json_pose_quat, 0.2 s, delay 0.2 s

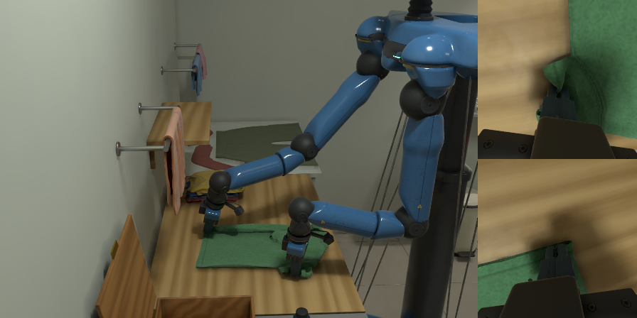R 659 -76 23, 22 -30 -93, -11 -95 28, 4. L 385 178 15, 2 -11 -99, -35 -93 10, 4. Base. Camera 602 1425 901, -3 -92 -38, -100 4 -1
{"right": {"position": [0.659, -0.076, 0.023], "rotation": [0.149, 0.981, -0.038, 0.118], "gripper": 0.004}, "left": {"position": [0.385, 0.178, 0.015], "rotation": [0.054, 0.982, -0.178, 0.018], "gripper": 0.004}, "base": [0.000, 0.000, 0.000]}

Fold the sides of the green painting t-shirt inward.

{"right": {"position": [0.659, -0.074, 0.023], "rotation": [0.093, 0.987, -0.033, 0.123], "gripper": 0.019}, "left": {"position": [0.385, 0.178, 0.013], "gripper": 0.001}}
